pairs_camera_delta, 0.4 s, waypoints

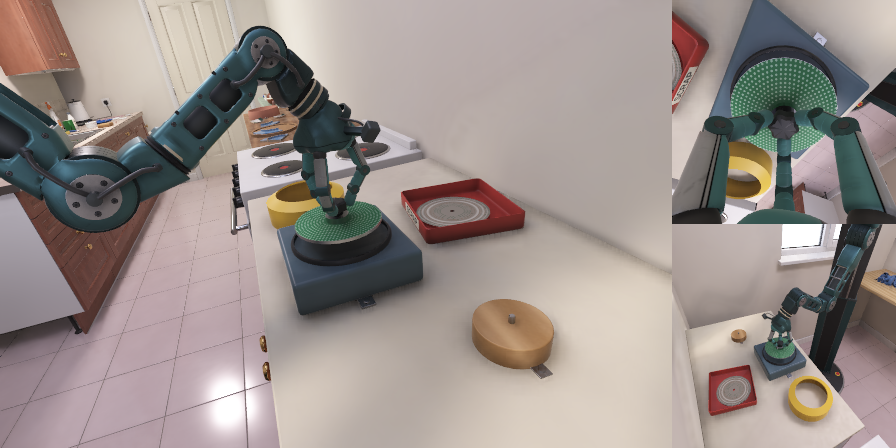R -2 -37 597, 15 88 44, -94 26 -21, 30, tips 0 -23 152, 20 11 152, -20 12 152. Base. Camera 1263, -15 -88 -45

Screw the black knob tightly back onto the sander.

position x=+0 y=-1 z=+0 rotation rx=+2.6 ry=+15.3 rz=+7.8 grip=-16 thumb thumb_x=+0 thumb_y=+20 thumb_z=-9 index index_x=-25 index_y=-14 index_z=-15 middle middle_x=+25 middle_y=-14 middle_z=-15 | base forward=+0 left=+0 turn_left=+0.0
